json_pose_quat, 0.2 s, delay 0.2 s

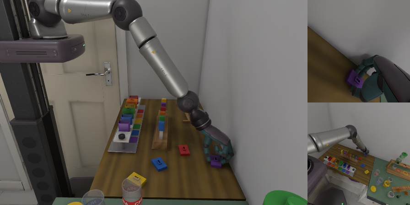R 690 -303 17, -3 -24 -97, 98 -17 1, 30, tips 16 25 124, 23 70 125, 6 69 125, -10 40 64, -21 39 57. Camera 438 -843 493, 4 91 -42, 100 -4 1
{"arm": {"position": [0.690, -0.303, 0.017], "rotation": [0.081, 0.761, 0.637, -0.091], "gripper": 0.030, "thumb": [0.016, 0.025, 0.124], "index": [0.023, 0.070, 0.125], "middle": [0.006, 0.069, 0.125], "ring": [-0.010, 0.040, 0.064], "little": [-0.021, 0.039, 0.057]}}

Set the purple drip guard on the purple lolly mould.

{"arm": {"position": [0.679, -0.299, 0.047], "rotation": [0.078, 0.761, 0.638, -0.092], "gripper": 0.014, "thumb": [0.017, 0.044, 0.119], "index": [0.022, 0.058, 0.123], "middle": [0.005, 0.057, 0.122], "ring": [-0.010, 0.040, 0.059], "little": [-0.021, 0.040, 0.055]}}
